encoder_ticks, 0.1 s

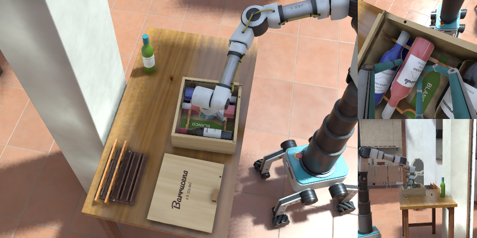R joints 75 16 -101 71 86 -94 -9, 561 -133 44, -29 -27 -92, 34 86 -37, 50, tips 0 -52 198, 15 15 197, -14 16 198. Torso joints 476. Base. Camera 872 813 1611, -8 -52 -85, -98 19 -3
2900,2236,898,2859,3029,980,1943,50,0,-52,198,15,15,197,-14,16,198,476,0,0,2048

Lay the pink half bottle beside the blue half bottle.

2899,2236,897,2859,3028,980,1944,53,0,-52,198,18,15,197,-16,16,197,476,0,0,2048
